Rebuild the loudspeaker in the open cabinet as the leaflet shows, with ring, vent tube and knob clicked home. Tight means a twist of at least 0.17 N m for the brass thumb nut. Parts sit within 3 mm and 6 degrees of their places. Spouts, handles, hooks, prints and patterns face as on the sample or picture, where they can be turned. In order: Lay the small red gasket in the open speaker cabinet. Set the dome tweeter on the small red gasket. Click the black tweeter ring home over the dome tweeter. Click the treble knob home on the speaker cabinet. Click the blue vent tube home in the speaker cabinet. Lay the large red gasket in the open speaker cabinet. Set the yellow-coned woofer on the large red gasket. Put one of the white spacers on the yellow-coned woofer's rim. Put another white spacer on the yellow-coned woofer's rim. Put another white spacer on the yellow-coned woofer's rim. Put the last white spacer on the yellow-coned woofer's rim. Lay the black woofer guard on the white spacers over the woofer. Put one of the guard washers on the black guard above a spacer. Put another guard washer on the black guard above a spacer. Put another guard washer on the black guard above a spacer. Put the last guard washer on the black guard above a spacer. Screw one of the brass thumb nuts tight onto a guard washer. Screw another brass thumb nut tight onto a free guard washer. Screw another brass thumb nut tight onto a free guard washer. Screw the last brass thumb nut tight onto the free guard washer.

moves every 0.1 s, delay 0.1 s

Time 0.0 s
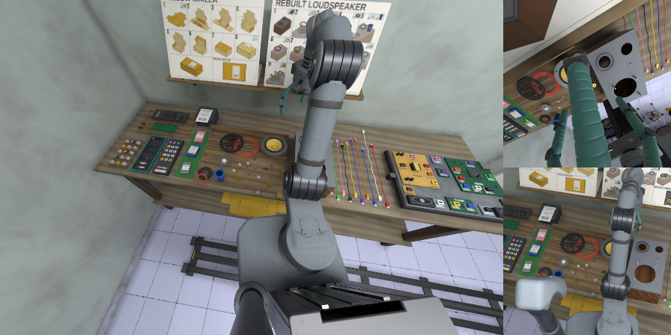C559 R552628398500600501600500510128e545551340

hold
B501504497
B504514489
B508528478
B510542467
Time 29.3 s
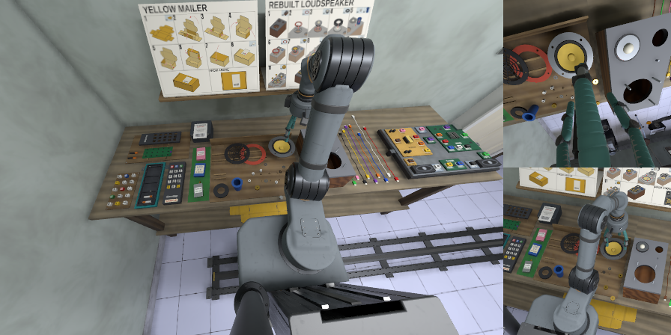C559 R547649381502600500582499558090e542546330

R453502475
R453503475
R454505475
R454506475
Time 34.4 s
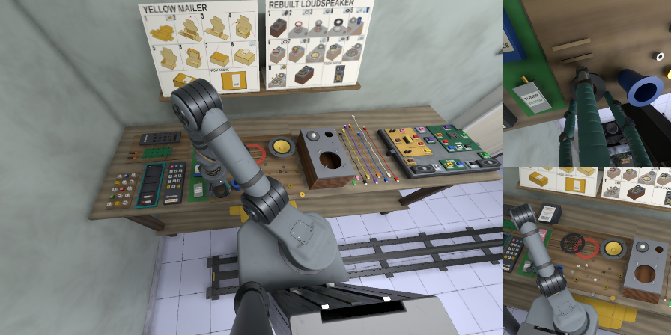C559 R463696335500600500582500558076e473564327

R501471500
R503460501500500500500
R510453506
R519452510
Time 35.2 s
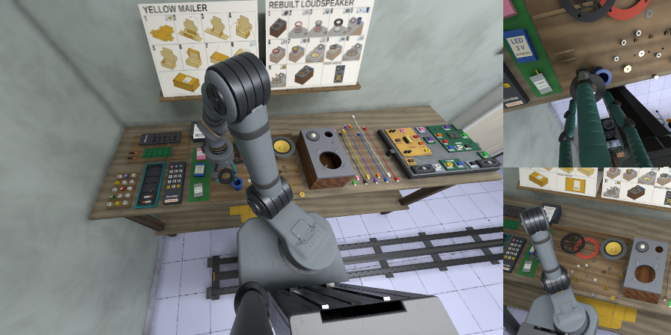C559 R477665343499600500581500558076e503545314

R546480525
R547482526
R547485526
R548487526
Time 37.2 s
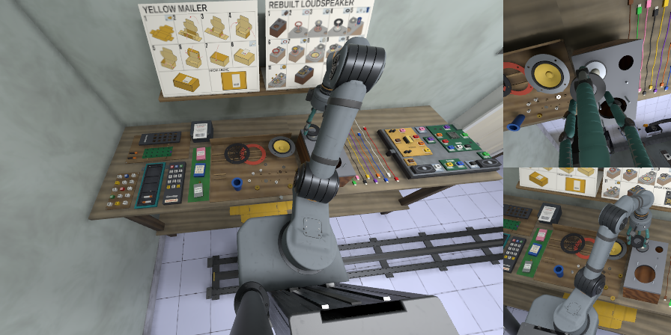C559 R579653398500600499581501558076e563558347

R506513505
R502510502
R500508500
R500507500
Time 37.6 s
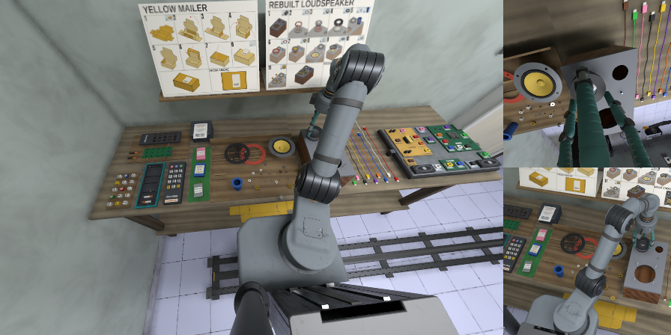C559 R582659400501600500582499558076e565560349

hold
R499501500
hold
hold
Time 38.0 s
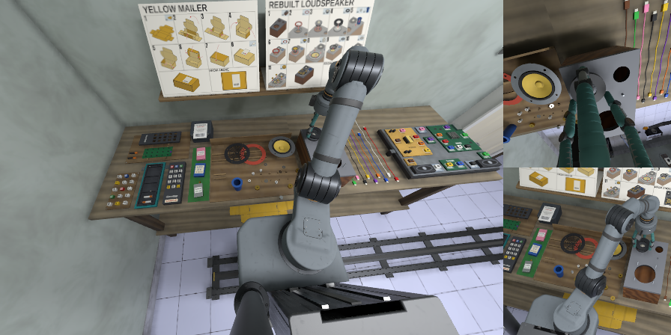C559 R582660400501600500582499558076e565561350

hold
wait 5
R500505500
R500509499499500501500
R500511500
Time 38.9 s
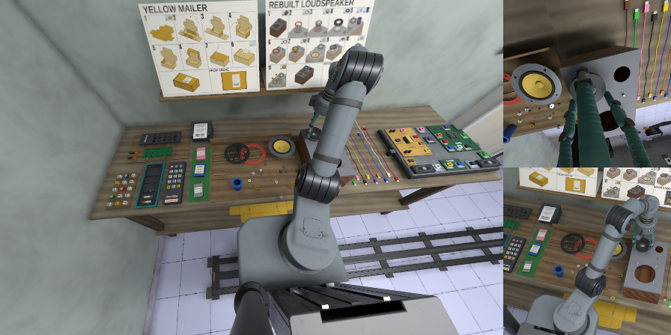C559 R582662400500600500582500558076e565561351

R501510500
R500511500
R500511500
R500513500
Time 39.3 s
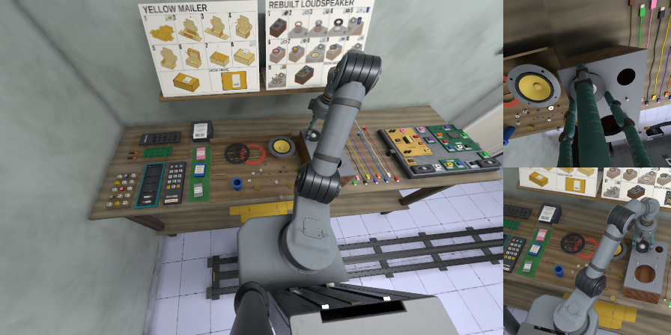C559 R582665400500600499582501558076e566563352

R500516500
R500516500
hold
hold
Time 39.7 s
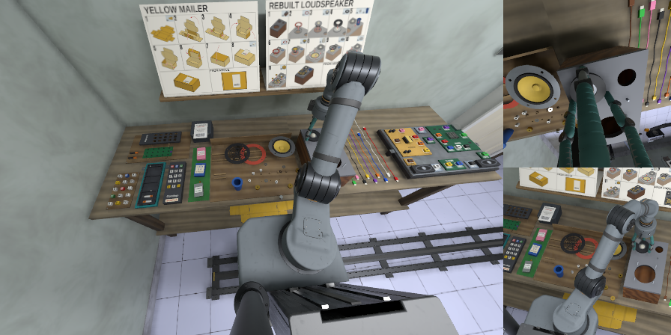C559 R582666401500600501582500558076e566563353

R500509500
R500505500
R500502500
R500499500
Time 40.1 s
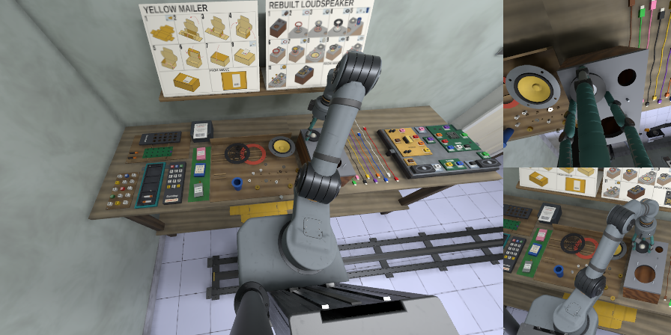C559 R582666400500600501581500558076e566562352

R500498500
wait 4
R500500500500500500500
hold
hold
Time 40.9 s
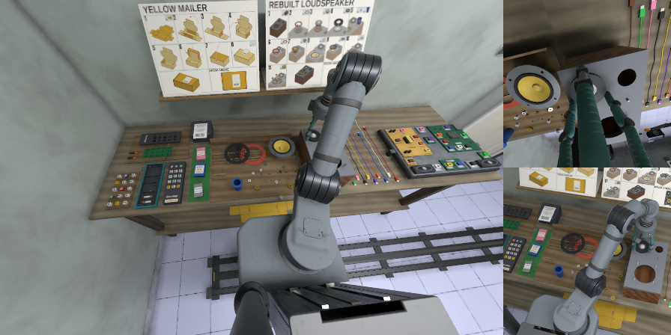C559 R582666400500600501581500558076e566562351

hold
R500500500500500500510
hold
hold
hold
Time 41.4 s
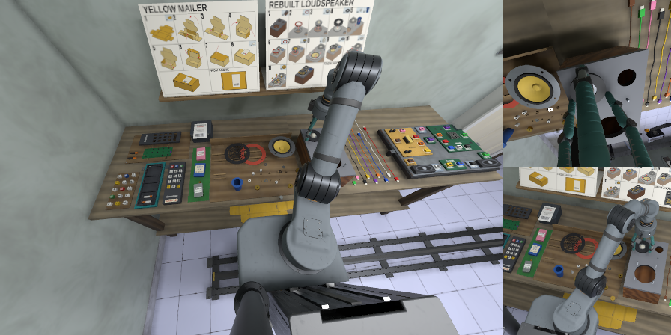C559 R582666400500600501581500558086e566562351

hold
hold
R500493500499500500500
R500485500
R499474498
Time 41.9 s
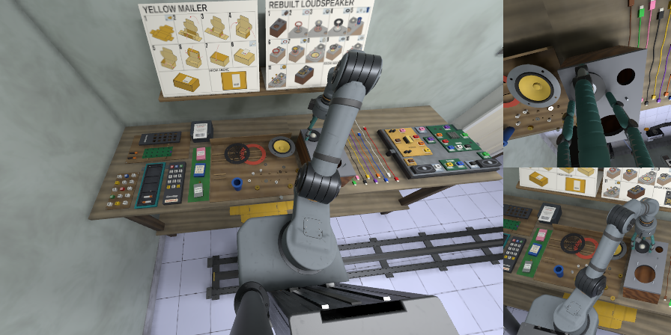C559 R582663400500600500581500558086e565561350

R497467494
R491466484
R485473474499500500460
R478484465499500500460
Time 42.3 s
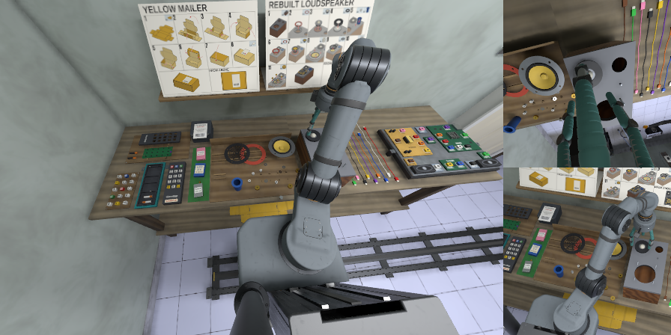C559 R578649393500600500581500558084e562554341

R474495458499500500460
R473505455499500500460
R473511455499500500460
R474515457499500500467
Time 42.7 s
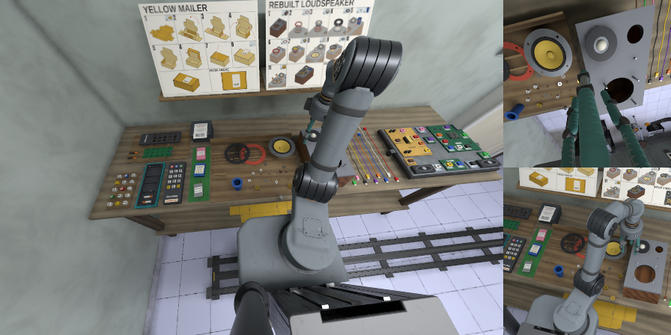C559 R567650375501600500581499558052e553546327

R475518458
R475521458
R477521461499500501500
R483515472
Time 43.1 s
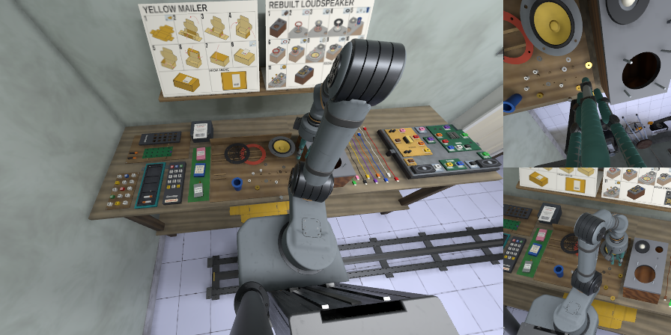C559 R556659357500600500581499558028e547543317

R491508485
R495505493e492500501
R496505495e482501504
R495505492e477502504
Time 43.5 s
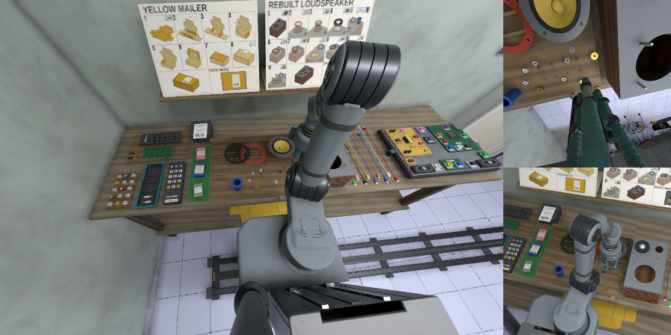C559 R553662353500600500582500558028e544543316

R494505491e481501501
R495505491e487501500
R496505492e491501500
R496505492e491501500
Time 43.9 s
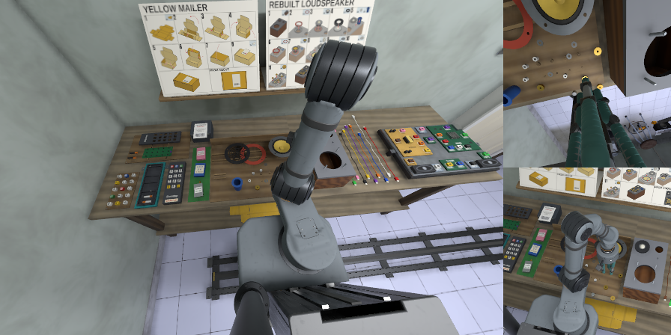C559 R551664349500600500581500558028e536543317

R495505492e490501500
R492509487e487503500
R488515480e485506498
R485519475e486508496
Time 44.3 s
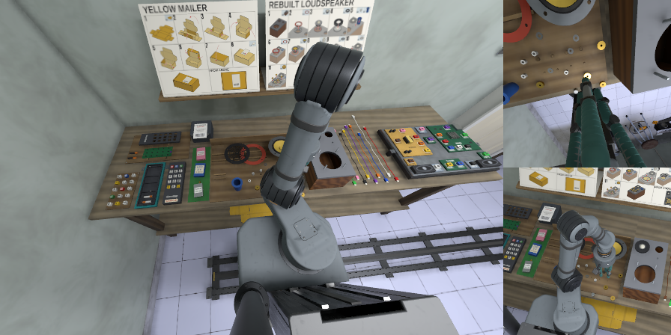C559 R548668343500600500581500558028e531545316

R483523471e488511494
R481528468e492513494
R483529470e497516495
R486527477e500517498
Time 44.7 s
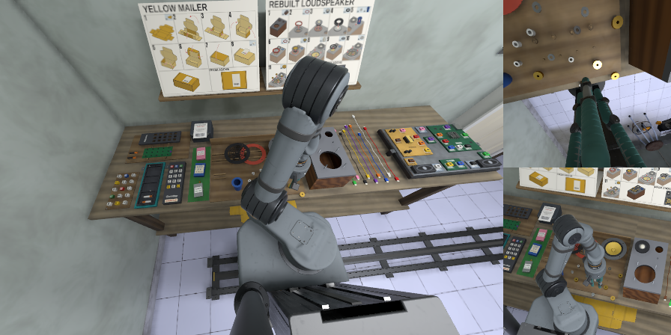C559 R540680330500600500581500558028e529551315

R491520485e502514501
R496513492e501510500
R499507497500500500500
R499503499
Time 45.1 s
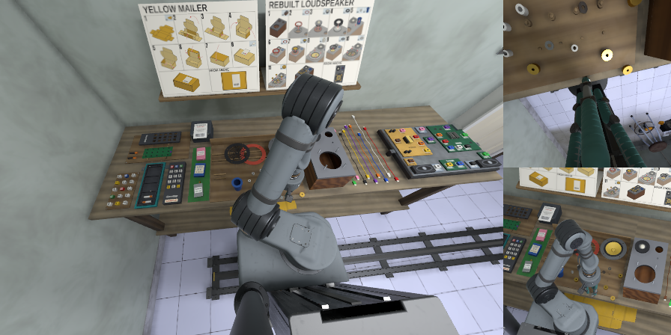C559 R538687326500600500581500558028e530556315

hold
hold
hold
hold
hold
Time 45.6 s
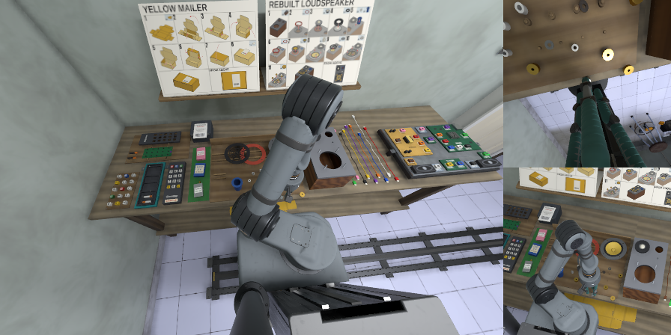C559 R538687326500600500581500558028e530556315

R501506501
R502513502
R502517502
R502517501
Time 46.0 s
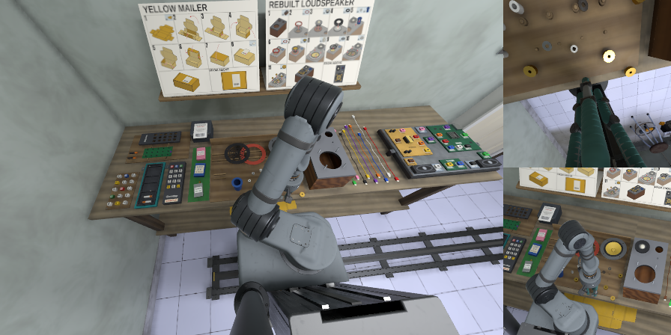C559 R538692326500600500582500558028e533560318

R501515500
R500511500
R500506500
Re491504484
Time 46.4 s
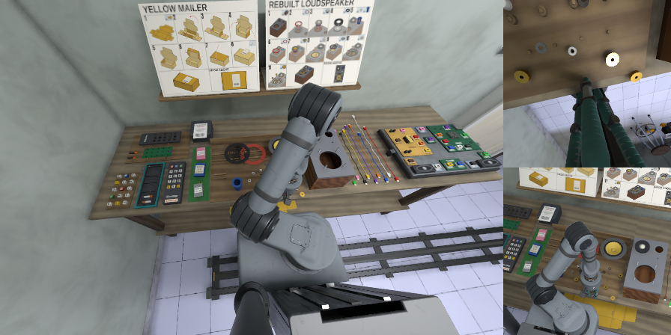C559 R539697326500600500582500558028e535564321

hold
R500499499500500500472
R500500501500500500500
hold
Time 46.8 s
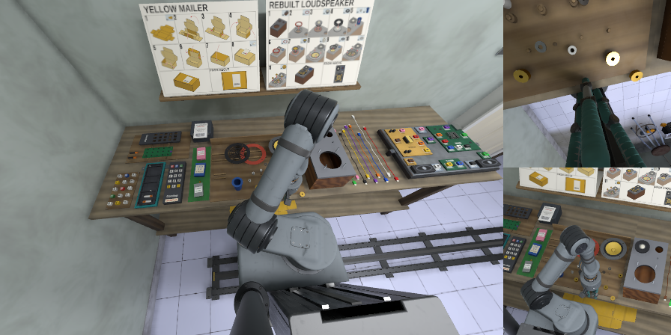C559 R539696326500600500582500558020e532565317

hold
hold
hold
hold
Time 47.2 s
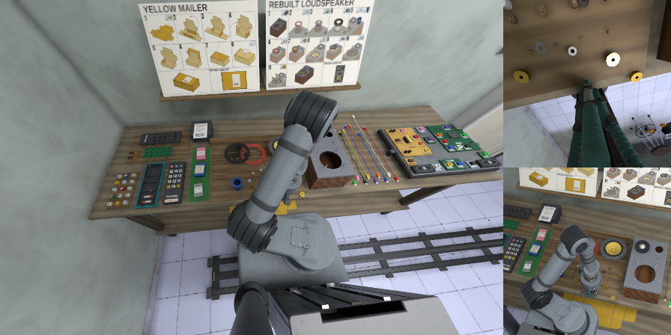C559 R538696326500600500581500558017e532565317

hold
hold
hold
R501495500
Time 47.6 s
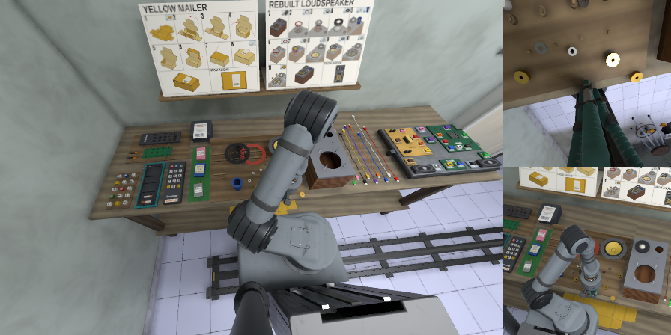C559 R538696327500600500581500558016e532565317

R502487501
R504474504e490482484
R508464507e487477479
R514459513
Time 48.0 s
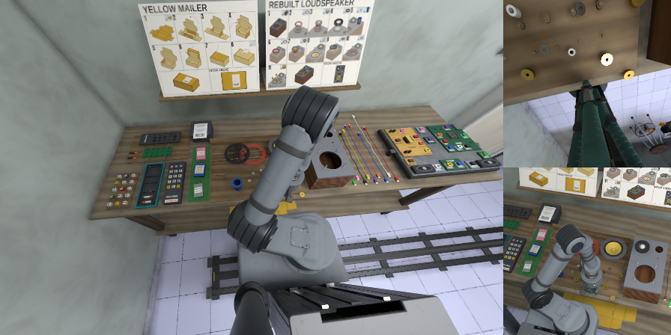C559 R540686328500600500581500558016e529558311

R520458519
R526460524
R529464527
R531467529
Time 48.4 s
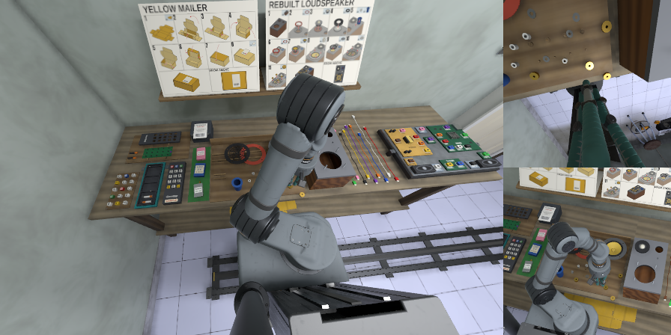C559 R550669337500600500581500558016e527550308

R532471531
R534474532
R536475533
R537478534
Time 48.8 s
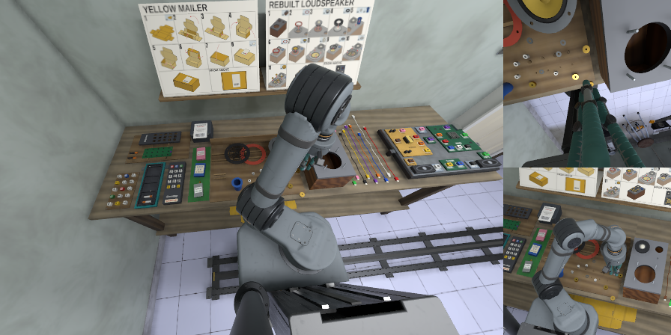C559 R564657351500600500581501558016e532551314

R538481535
R538484536
R539485536
R539488536
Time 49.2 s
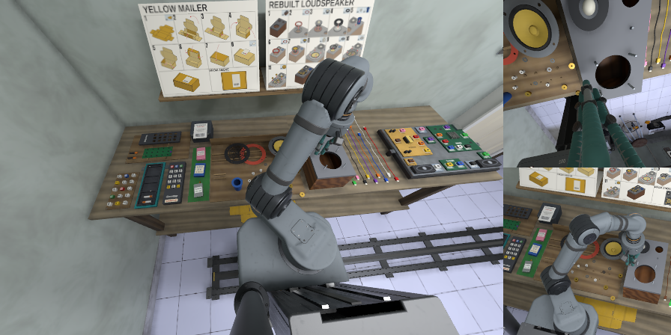C559 R580649366499600499581501558016e544554326

R539492537
R540498538
R539504536501500499500
R533513531e530526526
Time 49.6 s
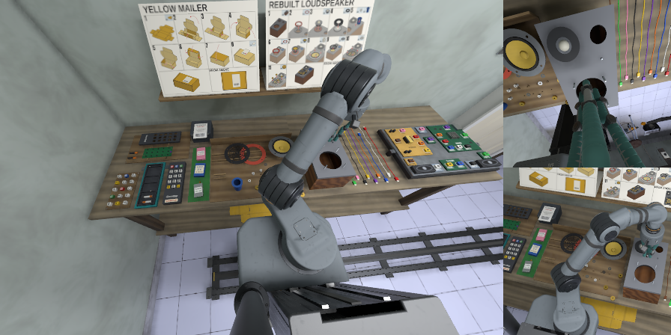C559 R595647379499600499581501558016e555560336

R527520525
R516521516
R508519508
R503514502
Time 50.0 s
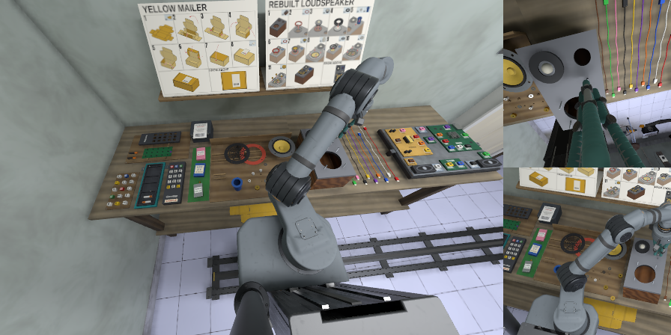C559 R604654388500600499581501558016e566570345

R501511500
R500508500
R500507500
hold
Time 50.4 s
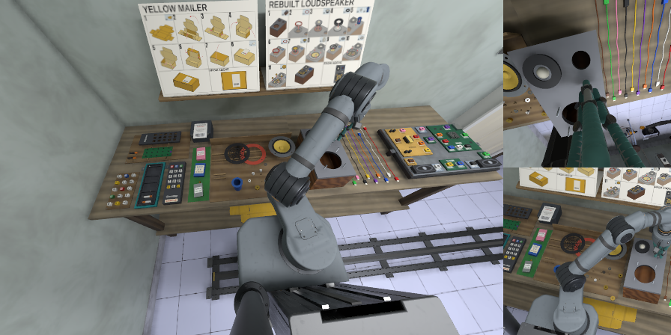C559 R605659389500600500581500558016e567572346

hold
hold
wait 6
R500504501
R500507501
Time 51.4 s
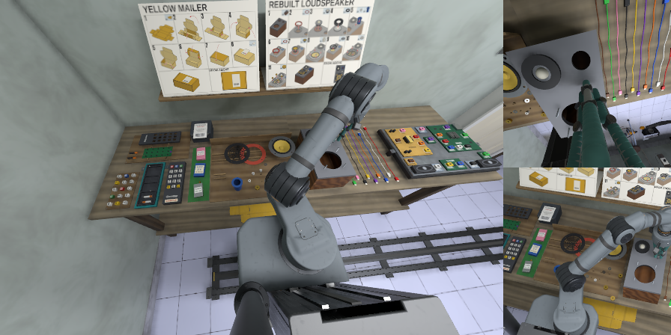C559 R605660389500600500581500558016e567573346

R500509500
R500509500
R500512499
R500516500
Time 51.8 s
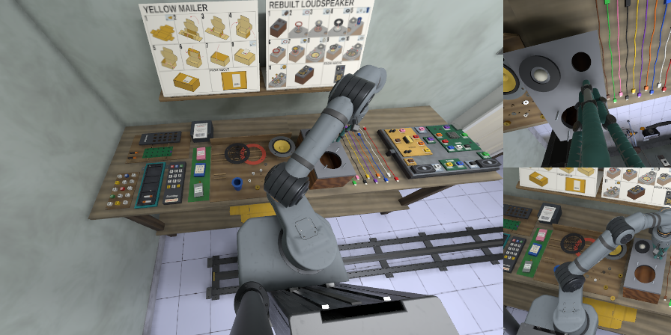C559 R606662390501600501581499558016e567573347

R500520499
R500522499
hold
hold
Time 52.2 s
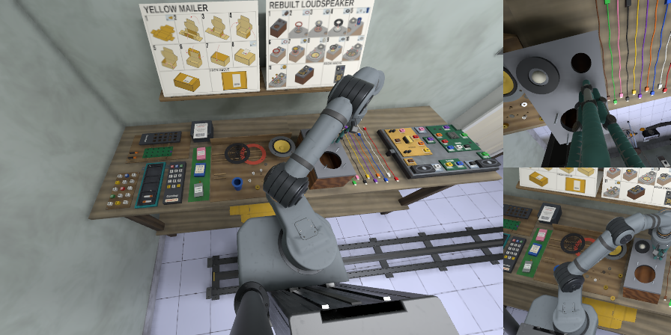C559 R606663390501600501581498558017e567574348

hold
R500511499
R500507499
R500503499
R500499499
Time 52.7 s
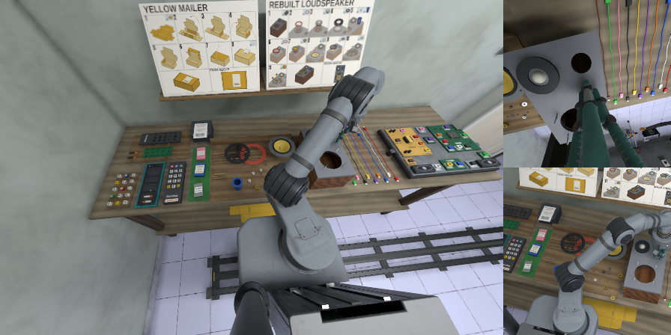C559 R605663389501600501581499558016e567574347

hold
hold
hold
hold
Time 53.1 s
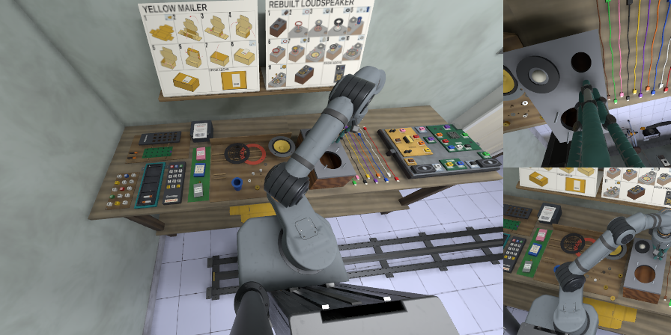C559 R605663389500600500581500558016e567574347

hold
R500499500
hold
R500499500
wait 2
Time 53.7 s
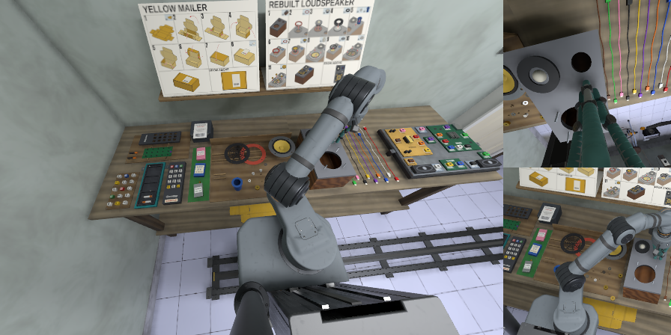C559 R605663389500600500581500558016e567574347

hold
hold
R500500500500500500512
hold
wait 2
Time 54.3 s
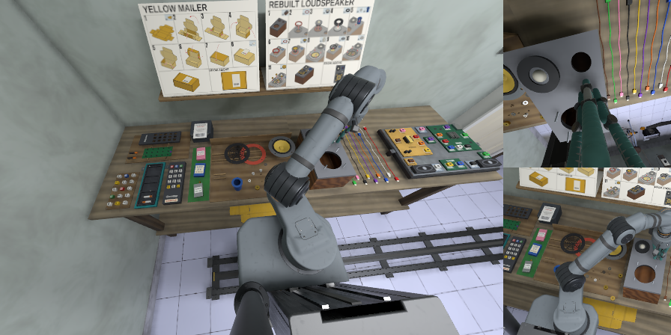C559 R605663389500600500581500558028e567574347

hold
hold
R500498500
R500495500
R500494500
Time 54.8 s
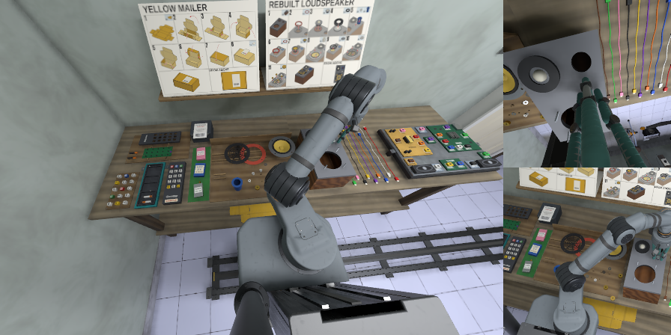C559 R605662389500600500581500558028e567573347

R500495500
R500497500
hold
hold
